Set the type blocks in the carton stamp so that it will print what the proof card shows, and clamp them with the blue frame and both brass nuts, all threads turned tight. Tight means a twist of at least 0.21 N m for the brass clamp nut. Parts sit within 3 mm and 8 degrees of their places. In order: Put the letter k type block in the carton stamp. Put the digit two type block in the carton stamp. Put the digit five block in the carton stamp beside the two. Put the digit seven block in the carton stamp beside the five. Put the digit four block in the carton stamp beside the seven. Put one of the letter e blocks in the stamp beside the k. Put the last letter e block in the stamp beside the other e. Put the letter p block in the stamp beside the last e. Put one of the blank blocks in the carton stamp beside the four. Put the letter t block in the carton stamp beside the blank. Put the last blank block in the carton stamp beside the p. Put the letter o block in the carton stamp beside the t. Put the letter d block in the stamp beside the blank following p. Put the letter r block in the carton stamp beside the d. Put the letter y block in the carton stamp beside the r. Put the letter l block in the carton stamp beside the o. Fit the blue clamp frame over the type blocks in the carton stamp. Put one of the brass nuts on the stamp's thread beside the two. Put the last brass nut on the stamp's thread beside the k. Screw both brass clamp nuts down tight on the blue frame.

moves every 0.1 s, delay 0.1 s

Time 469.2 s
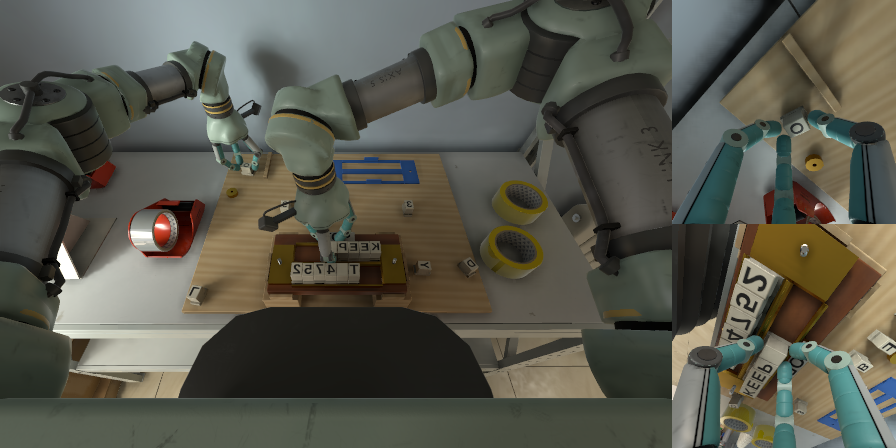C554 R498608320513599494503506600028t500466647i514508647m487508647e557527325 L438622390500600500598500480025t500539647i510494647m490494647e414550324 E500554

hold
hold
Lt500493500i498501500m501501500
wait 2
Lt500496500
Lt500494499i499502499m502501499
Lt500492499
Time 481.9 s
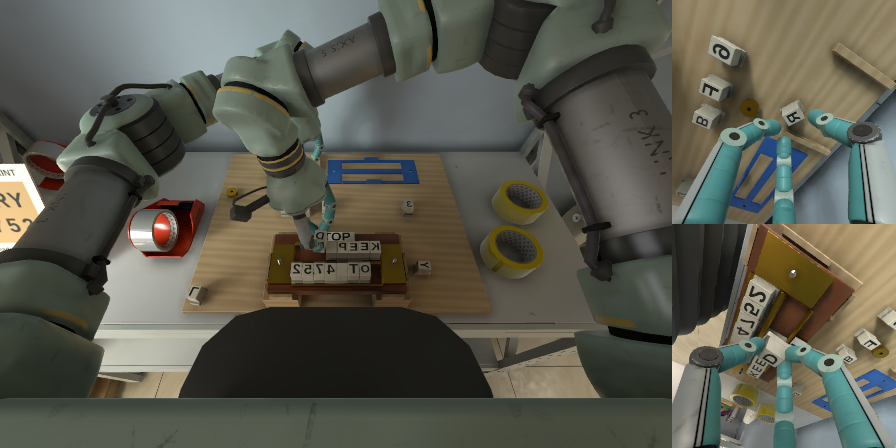C554 R492599320524597493502507600018t500468646i508506647m493505647e544519322 L481615380500600499415500553028t500540648i512494647m488493647e433556328 E500554

hold
hold
hold
R498499498500491500500 L501506498
R496499497501484500500 L501513498
R495499497501484499500 L501520498
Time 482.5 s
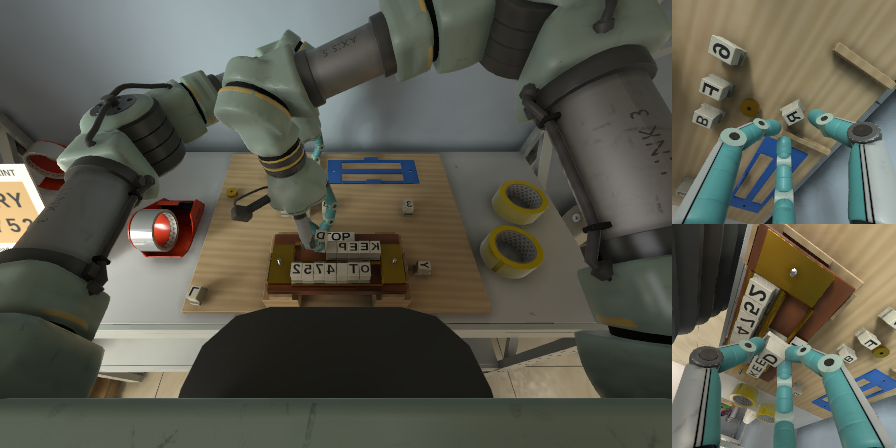C554 R492599320524597493500507600018t500468646i508506647m493505647e544519322 L481615380500600499415500553028t500540648i512494647m488493647e434557328 E500554

R497500497 L501520499
R500506498 L501514499
R501512499
R502517499
R502518499 L500499498
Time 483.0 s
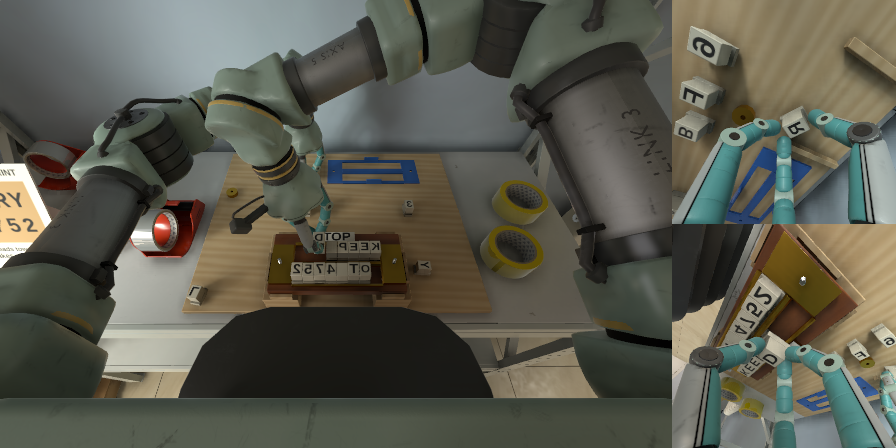C554 R491601320526597498486506599018t500468646i508506647m493505647e541518322 L482622380500600499415500553028t500540648i512494647m488493647e435561328 E500554

R502515498 L500499498
R501511498
R502507499
R502504499
hold
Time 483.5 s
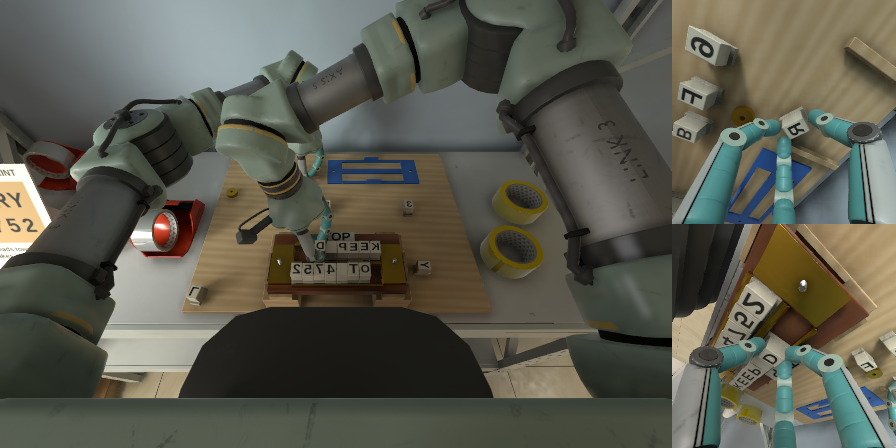C554 R491607320526597498486506599018t500468646i508506647m493505647e541523323 L482622380500600499415500553028t500540648i512494647m488493647e434561328 E500554

R502500499
hold
hold
Rt500493500i506503500m494503500
Rt500490500i508505500m492505500
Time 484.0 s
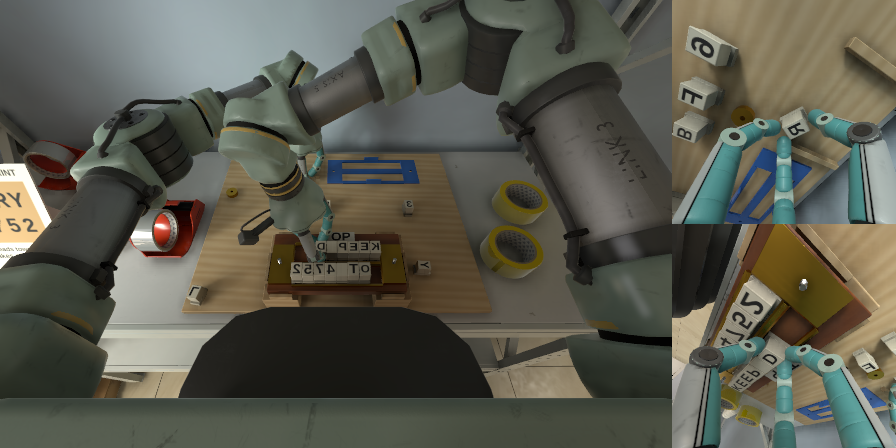C554 R492608320526597498486506599018t500468646i508505646m493505646e541523323 L482622380500600499415500553028t500540648i512494647m488493647e434561328 E500554

Rt500488499i508505499
Rt500495500i504503500m496502500
Rt500499501i499499501m501499501
Rt500504502i497498501m503498500
Rt500508502i495496501
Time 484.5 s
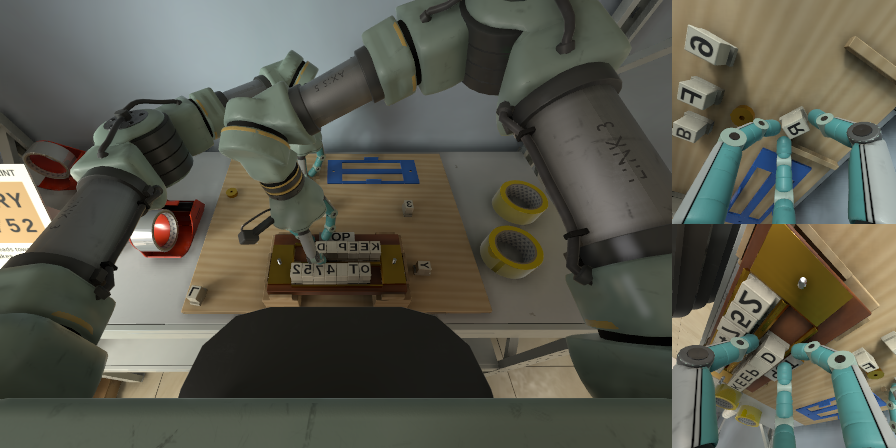C554 R492608320526597497486506599033t500460645i514510646m486509646e541523323 L482622380500600499415500553028t500540648i512494647m488493647e434561328 E500554

Rt500510501i494496500
Rt500504500
Rt500499499i498499500
Rt500495497i500500499
Rt500493496i502501498
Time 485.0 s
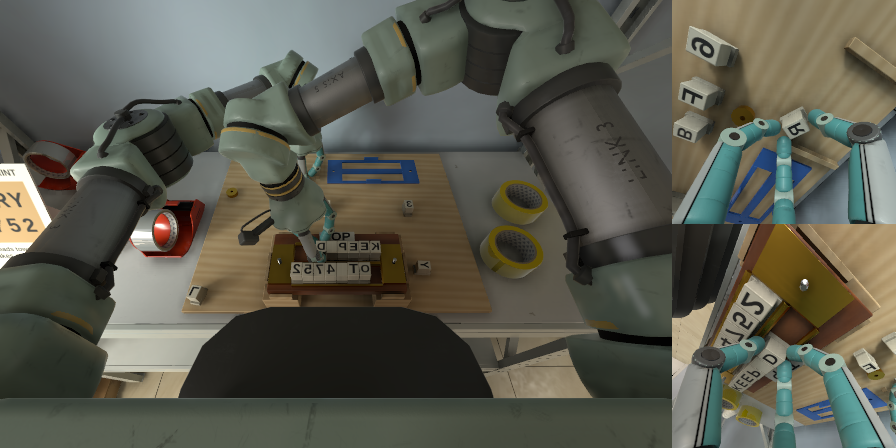C554 R492608320526597498486506599023t500466647i509506647m489507646e541523323 L482622380500600499415500553028t500540648i512494647m488493647e434561328 E500554

Rt500496498i505503499
Rt500500501i503501500
Rt500502503i501500500 Lt500494499i497501500m504502500
Rt500505504i499499500 Lt500493499
Rt500504503i499499500
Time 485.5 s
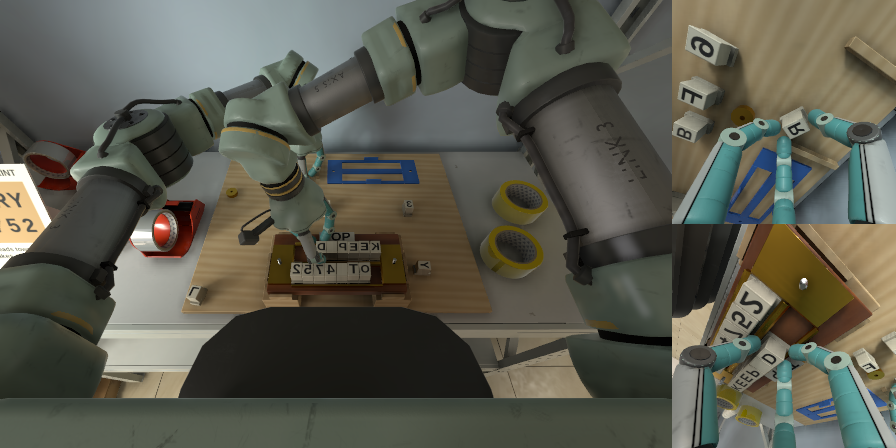C554 R492608320526597498486506599028t500463645i512508646m489507646e541523323 L482622380500600499415500553027t500539648i511494647m488493647e434561328 E500554

Rt500501501
Rt500498499i500500501 Lt500495499i499501500m501501499
Rt500495497 Lt500493497i498502499m502502498
Rt500497498 Lt500492497i497503499
Lt500491496i496504498m502504497
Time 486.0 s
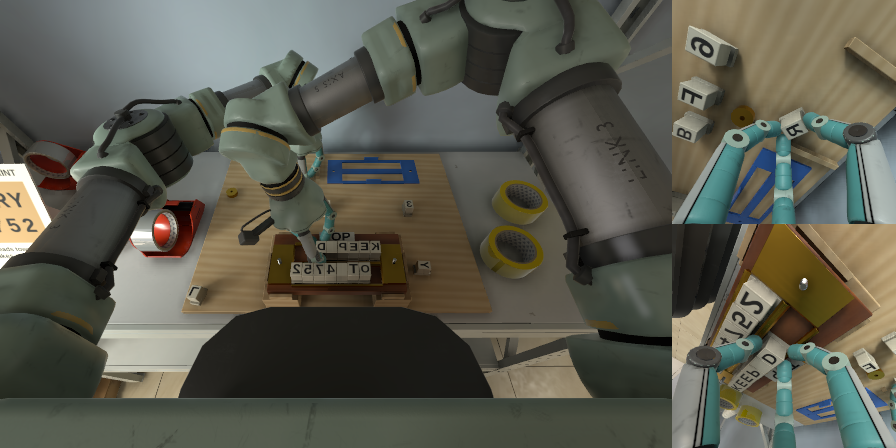C554 R492608320526597498486506599027t500463646i512507647m489507646e541523323 L482622380500600499415500553020t500532647i509494647m491494647e434561328 E500554

Rt500500501 Li496506498m502505498
Rt500501502 Lt500492498i496507497m502506498
Rt500502502i500499500 Li496508497m503507499
Rt500503501
Rt500501500i500500499
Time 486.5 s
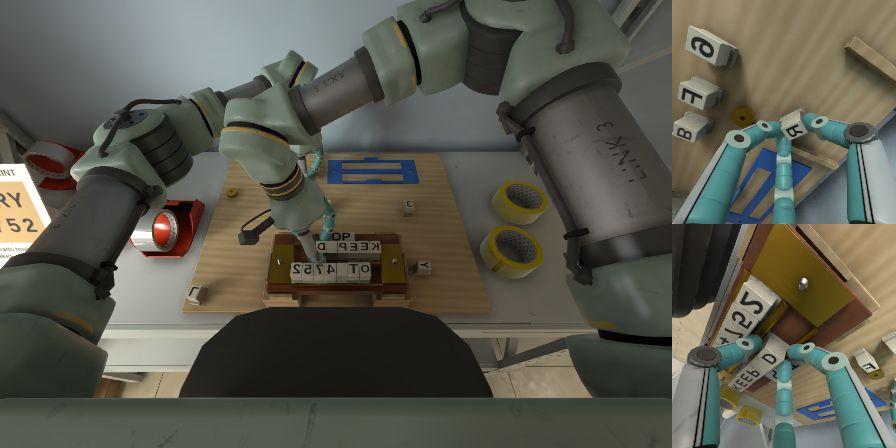C554 R492608320526597498486506599026t500464647i511507647m489507646e541523323 L482622380500600499415500553019t500532646i508495647m491495647e434561328 E500554

Rt500499499i500501500
R500498498i500501500
R500490498
R501481498500502501500t500499500
R504472499500511501500
R509470499501522502500 L501497498
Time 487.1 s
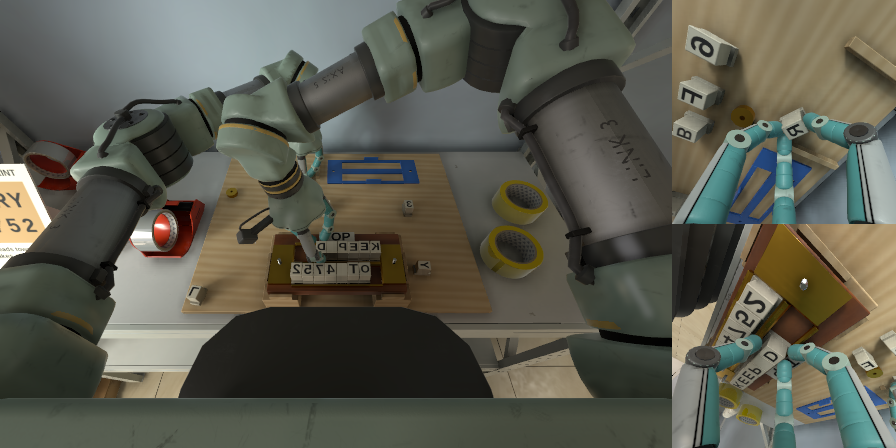C554 R492606320526597498487506599027t500463647i511507646m489507646e541522323 L482622380500600499415500553018t500533646i508495647m491496647e434561328 E500554

R515474498502535503500 L501490498
R521481498502543503500 L501481498501502500500
R525489497503549503500 L501473494501511500500
R526494498503550503500e545513504 L502471488500522500500
R525497497504551502500e545515503 L503474480500534500500
